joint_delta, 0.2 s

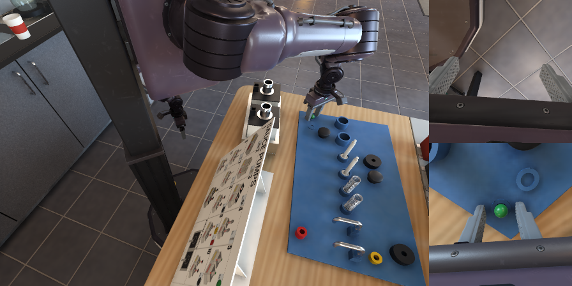R joints 79 -1 -126 50 -55 13 51, 549 -45 803, 0 0 -100, -99 -12 0, 40. L joints -38 4 16 69 -15 -31 -3, 60 331 543, 0 0 -100, 0 100 0, 110. Torso joints 809. Base. Camera -48 -532 1478, 20 59 -78, 93 -36 -3

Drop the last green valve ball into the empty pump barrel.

R501504502508502492503474 B500500500
